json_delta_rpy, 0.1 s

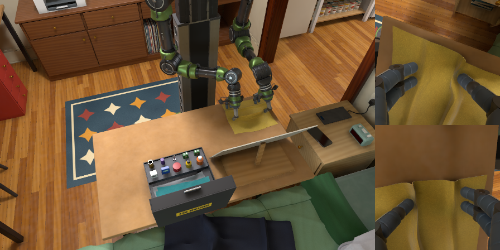R 358 52 23, -15 0 -99, -99 5 15, 67, tips 0 -43 145, 12 41 147, -12 41 147. L 366 230 22, -16 4 -99, 96 23 -14, 57, tips 0 38 145, 12 -36 146, -12 -37 147. Base. Camera 1300 -439 1198, -61 15 -77, 29 96 -4

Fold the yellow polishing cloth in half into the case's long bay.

{"right": {"position": {"x": 1.5, "y": -0.5, "z": -0.4}, "grip": 0.40}, "left": {"position": {"x": 0.9, "y": 0.7, "z": -0.2}, "grip": 0.33}}
